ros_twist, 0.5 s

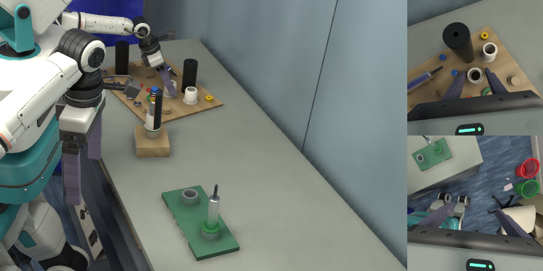R 300 -279 1152, 0 0 -100, 0 -100 0, 128. L 330 693 800, 43 14 -89, 32 -95 0, 60. Base. Camera 557 -1138 1864, -4 83 -56, 99 12 10

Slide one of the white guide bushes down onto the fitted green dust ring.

right_twist: {linear: {x: 0.000, y: 0.000, z: 0.000}, angular: {x: 0.00, y: 0.00, z: 0.00}}
right_gripper: {position: 0.128}
left_twist: {linear: {x: 0.000, y: 0.000, z: 0.020}, angular: {x: 0.00, y: 0.00, z: 0.00}}
left_gripper: {position: 0.035}
cmd_vel: {linear: {x: 0.000, y: 0.000}, angular: {z: 0.000}}
